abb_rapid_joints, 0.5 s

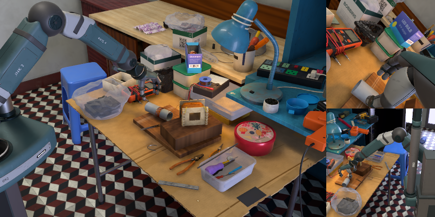R joints -75 43 90 6 -1, 215 652 772, 3 6 -100, 24 97 7, 51, tips 15 14 124, 21 80 125, 4 80 125. Torso joints 479. Camera 887 -460 1474, -41 75 -51, 88 48 -1
MoveAbsJ [-75.3,42.7,90.3,6.2,-0.8], vmax, fine, tool0;
g_MoveTo 51.0;
Set_thumb [15.1,13.9,124.0];
Set_index [21.1,80.0,125.1];
Set_middle [4.2,80.0,124.9];
Set_torso [479.5];

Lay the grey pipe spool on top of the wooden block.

MoveAbsJ [-75.6,47.1,88.9,2.8,-1.2], vmax, fine, tool0;
g_MoveTo 51.3;
Set_thumb [15.2,13.6,124.1];
Set_index [21.1,80.1,125.1];
Set_middle [4.1,80.4,124.6];
